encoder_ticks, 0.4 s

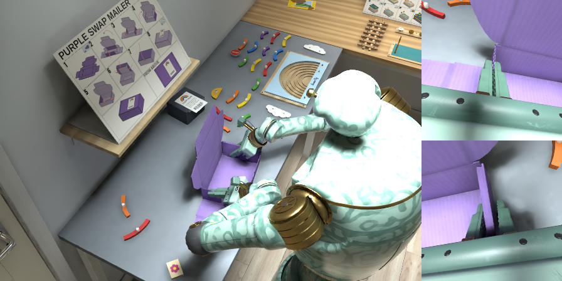R joints 35 32 -57 110 39 -80 63, 493 -107 28, 58 21 -79, 37 -93 2, 19. L joints 54 21 -104 113 44 -149 172, 423 108 56, 85 30 -43, 34 -94 1, 2. Torso joints 336. Base. Camera -126 763 1272, 43 -51 -74, -77 -64 -1
2449,2417,1397,3297,2496,1140,2768,19,2667,2286,865,3333,2553,358,4009,2,336,0,0,2048

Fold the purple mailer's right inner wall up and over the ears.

2442,2406,1387,3282,2464,1141,2767,24,2664,2284,863,3324,2547,350,4013,0,335,0,0,2048
